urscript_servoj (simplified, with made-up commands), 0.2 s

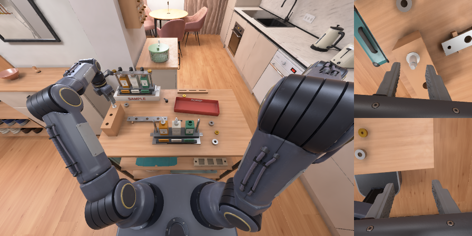R joints -53 28 -105 94 15 78 -51, 351 -419 260, 0 0 -100, 0 -100 0, 56. L joints 16 44 0 51 -19 80 136, 586 418 157, 0 0 -100, -51 -86 0, 38. Torso joints 577. Base. Head 0 53. Camera 48 0 683, 61 0 -80, 0 -100 0
right: servoj([-0.9262, 0.4923, -1.8256, 1.6431, 0.2568, 1.3528, -0.8868])
right: rq_move(126)
left: servoj([0.2778, 0.7656, -0.0056, 0.8872, -0.3349, 1.3959, 2.3709])
left: rq_move(168)
set_torso([0.577])
set_base([0.000, 0.000, 0.0000])
set_head([-0.0005, 0.9188])

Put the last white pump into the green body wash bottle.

left: servoj([0.2882, 0.7833, -0.0124, 0.9294, -0.3328, 1.3335, 2.3764])
set_head([0.0017, 0.9180])
